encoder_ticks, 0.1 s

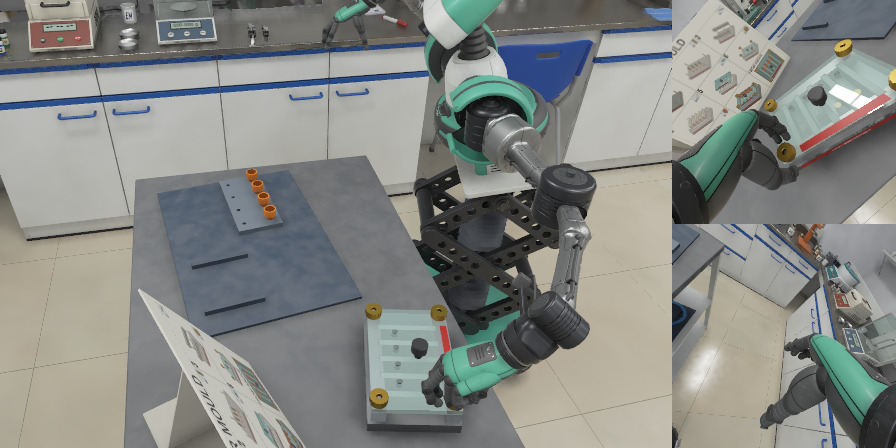R joints 15 79 38 137 86 -99 40, 390 -308 207, 0 0 -100, 100 0 0, 96, tips 15 -12 123, 21 106 124, 4 106 125, -13 107 122, -28 104 102. L joints 99 112 -84 44 124 -78 -69, 199 803 71, 0 0 -100, -100 -2 0, 41, tips 15 -20 124, 24 -74 125, 6 -77 125, -9 -40 62, -21 -37 58. Torso joints 162. Base. Camera 398 1369 844, 0 -79 -61, -100 -2 3
2224,2948,2485,3610,3027,927,2508,96,15,-12,123,21,106,124,4,106,125,-13,107,122,-28,104,102,3172,3321,1097,2554,3460,1158,1265,41,15,-20,124,24,-74,125,6,-77,125,-9,-40,62,-21,-37,58,162,0,0,2048

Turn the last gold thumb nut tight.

2224,2948,2485,3610,3027,927,2508,96,15,-12,123,21,106,124,4,106,125,-13,107,122,-28,104,102,3172,3321,1097,2553,3460,1158,1265,40,15,-20,124,24,-74,125,6,-75,126,-10,-40,65,-21,-39,59,162,0,0,2048
